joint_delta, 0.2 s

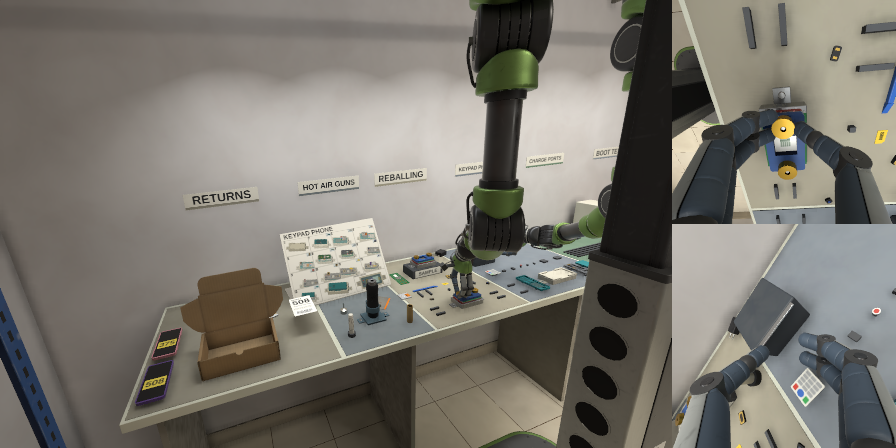R joints 22 -9 71 106 -43 24, 532 -299 893, 75 -13 -65, -55 -67 -50, 32, tips 0 -25 145, 12 24 146, -12 24 146. L joints -37 -10 82 -28 -39 -137, 382 36 832, 0 1 -100, 98 -18 0, 17, tips 0 19 145, 12 -15 146, -12 -16 146. Torso joints 830. Base. Camera -428 755 1411, 91 -30 -28, -32 -94 -7

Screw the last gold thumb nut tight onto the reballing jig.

R500501499500500500499t500501500i500500500m500500500 L503500501507504489504t500503500i500497500m500497500 B500500500
